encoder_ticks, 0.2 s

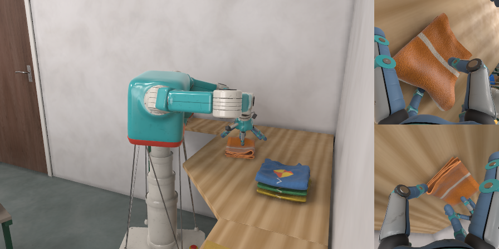R joints 85 61 -79 121 94 -58 -3, 401 -113 110, 6 39 -92, 16 90 40, 46, tips 0 -30 123, 96 0 109, 0 30 123, -96 0 109. L joints 64 47 -64 109 -88 58 -30, 407 45 55, -8 -59 -80, -10 -79 60, 56, tips 0 35 123, 96 0 109, 0 -34 122, -92 0 112. Torso joints 367. Base. Camera 240 -1456 564, -7 96 -28, 100 7 0
3019,2744,1149,3430,3114,1392,2015,46,0,-30,123,96,0,109,0,30,123,-96,0,109,2780,2579,1316,3285,1046,2706,1704,56,0,35,123,96,0,109,0,-34,122,-92,0,112,367,0,0,2048

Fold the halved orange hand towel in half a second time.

3019,2744,1149,3430,3114,1392,2015,46,0,-30,123,96,0,109,0,29,123,-97,0,108,2780,2582,1321,3290,1050,2704,1704,59,0,36,123,97,0,109,0,-37,123,-95,0,109,367,0,0,2048
